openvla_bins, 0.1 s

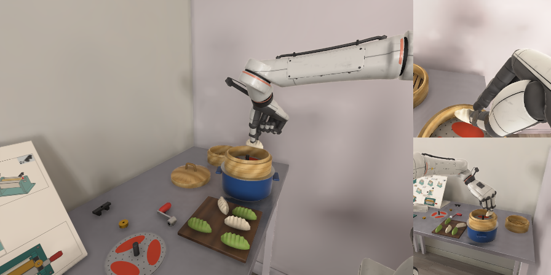R 196 -2 751, -13 82 56, 78 -26 57, 0, tips 21 51 177, 24 72 178, 9 62 97, -14 58 86, -30 57 78. Base. Camera 428, 0 -96 -29

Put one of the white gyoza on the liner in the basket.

128 129 128 128 128 128 0 128 128 128 128 128 128 128 128 128 128 128 128 128 128 128 128 128 128
